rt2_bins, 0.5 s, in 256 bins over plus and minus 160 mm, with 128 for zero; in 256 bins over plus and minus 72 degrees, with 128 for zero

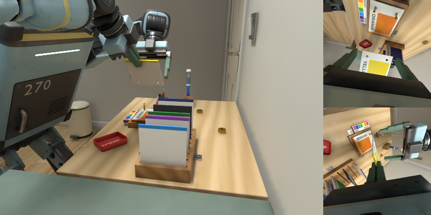R 418 57 230, 12 66 -74, -15 75 65, 2. L 403 155 173, 14 -61 -78, 98 21 1, 110. Base. Camera 755 -526 320, -39 86 -33, 91 40 -2

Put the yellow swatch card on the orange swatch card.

0 125 132 125 136 129 128 255 129 125 142 119 126 128 0 128 128 128
